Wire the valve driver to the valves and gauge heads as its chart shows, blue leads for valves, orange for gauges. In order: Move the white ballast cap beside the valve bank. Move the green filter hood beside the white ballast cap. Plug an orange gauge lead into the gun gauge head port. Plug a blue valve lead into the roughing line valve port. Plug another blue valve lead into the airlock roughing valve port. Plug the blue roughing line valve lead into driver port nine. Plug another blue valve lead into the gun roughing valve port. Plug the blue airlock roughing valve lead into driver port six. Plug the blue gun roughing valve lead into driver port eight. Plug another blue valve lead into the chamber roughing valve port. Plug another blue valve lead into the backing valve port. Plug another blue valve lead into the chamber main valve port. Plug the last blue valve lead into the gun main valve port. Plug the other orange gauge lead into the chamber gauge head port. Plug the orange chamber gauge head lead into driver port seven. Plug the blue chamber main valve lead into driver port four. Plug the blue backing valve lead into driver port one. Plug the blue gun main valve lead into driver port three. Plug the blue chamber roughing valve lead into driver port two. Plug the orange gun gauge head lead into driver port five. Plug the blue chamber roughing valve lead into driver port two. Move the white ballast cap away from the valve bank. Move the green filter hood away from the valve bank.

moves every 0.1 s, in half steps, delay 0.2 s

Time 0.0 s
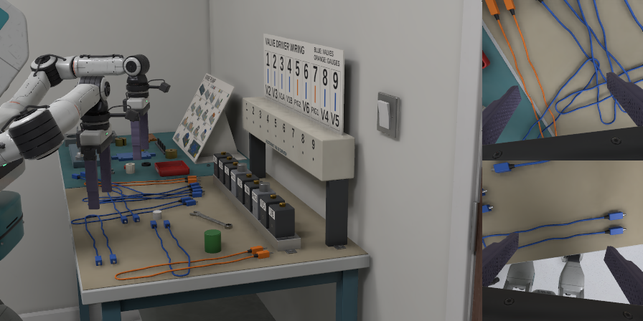C514 R417622669500600500497500400128e404565596 L426622786500600500497500400128e354560807

hold
R500496500 L500496500
R500484500e500484500 L500484500e500484500
R500470500e500468500 L500470500e500468500
R500458500e500460500 L500458500e500460500
R500450500e498456502 L500450500e500456498
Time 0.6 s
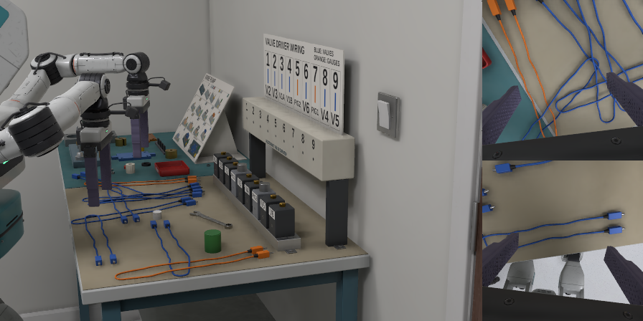C514 R417617669500600500497500400128e404562596 L426617786500600500497500400128e354556807

R500454500e498458500 L500454500e500458498
R500462500e500462500 L500462500e500462500
R500464500e500464500 L500464500e500462500
R500464500e500464500 L500464500e500462500
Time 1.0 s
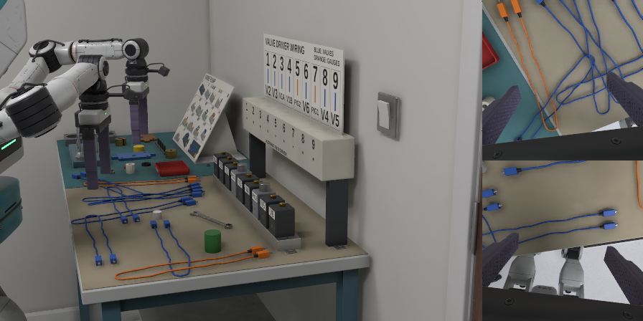C514 R417608669500600500497500400128e403552596 L426608786500600500497500400128e354547807

R500464500e500464500 L500464500e500464500
R500466500e500464500 L500464500e500464502
R500464500e500462500 L500462500e500462502
R500460500e500460500 L500460500e500460500
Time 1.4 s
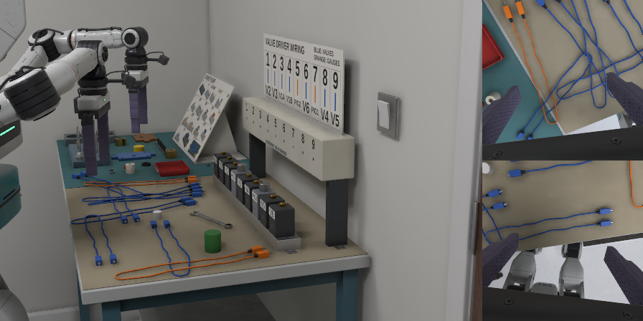C514 R417599669500600500497500400128e403544596 L426598786500600500497500400128e354539807

R500464500e500462500 L500466500e500462502
R500476500e502470498 L500478500e500470502
hold
hold
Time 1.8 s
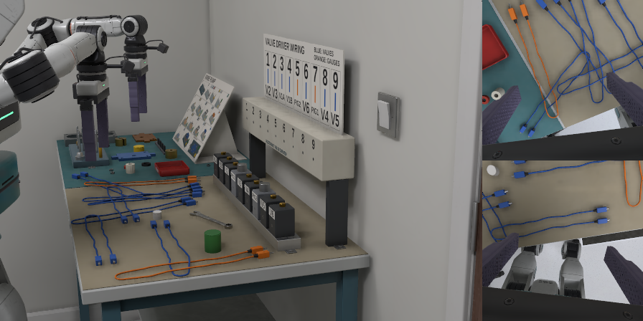C514 R417592669500600500497500400128e404536596 L426592786500600500497500400128e354531807

hold
hold
hold
hold
